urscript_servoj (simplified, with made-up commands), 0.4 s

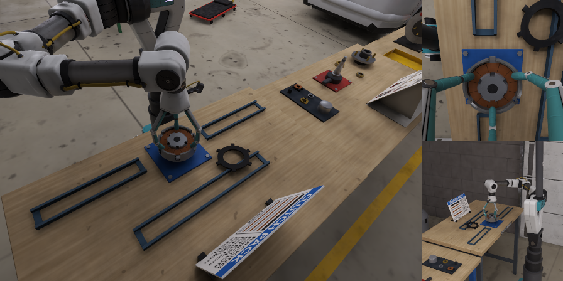R joints 94 52 -84 108 -89 96 -96, 479 -179 75, 0 0 -100, 88 -48 0, 91, tips 0 -51 199, 46 26 200, -46 26 200. Torso joints 303. Base. Camera 894 -400 621, -49 43 -76, 59 80 8
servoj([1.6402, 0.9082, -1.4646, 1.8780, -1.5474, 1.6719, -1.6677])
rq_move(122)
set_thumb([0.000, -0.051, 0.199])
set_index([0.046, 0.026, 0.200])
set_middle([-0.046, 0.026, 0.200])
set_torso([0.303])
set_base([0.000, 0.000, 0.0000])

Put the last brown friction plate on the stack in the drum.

servoj([1.6409, 0.9076, -1.4637, 1.8755, -1.5450, 1.6736, -1.6693])
rq_move(112)
set_thumb([0.000, -0.058, 0.200])
set_index([0.050, 0.028, 0.199])
set_middle([-0.050, 0.028, 0.199])
set_base([0.000, 0.000, 0.0001])
